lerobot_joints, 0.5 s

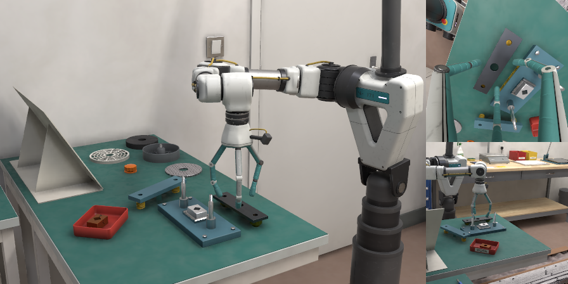R joints 102 31 -87 90 -86 95 -118, 558 -50 56, 0 0 -100, 100 -5 0, 85, tips 0 -48 199, 42 24 200, -42 25 200. Torso joints 256. Camera 1344 970 607, -55 -78 -30, -82 57 -1
{"j1.pos": 101.9, "j2.pos": 30.5, "j3.pos": -87.1, "j4.pos": 89.8, "j5.pos": -86.0, "j6.pos": 95.3, "j7.pos": -117.5, "grip.pos": 48, "thumb_x.pos": 0.0, "thumb_y.pos": -48.5, "thumb_z.pos": 199.4, "index_x.pos": 42.2, "index_y.pos": 24.5, "index_z.pos": 199.8, "middle_x.pos": -42.4, "middle_y.pos": 24.6, "middle_z.pos": 199.5, "t1.pos": 255.7}

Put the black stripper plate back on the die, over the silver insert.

{"j1.pos": 100.0, "j2.pos": 30.9, "j3.pos": -87.9, "j4.pos": 90.5, "j5.pos": -87.7, "j6.pos": 93.4, "j7.pos": -117.3, "grip.pos": 48, "thumb_x.pos": 0.0, "thumb_y.pos": -49.1, "thumb_z.pos": 199.2, "index_x.pos": 42.4, "index_y.pos": 24.4, "index_z.pos": 199.8, "middle_x.pos": -42.5, "middle_y.pos": 24.4, "middle_z.pos": 199.4, "t1.pos": 255.7}
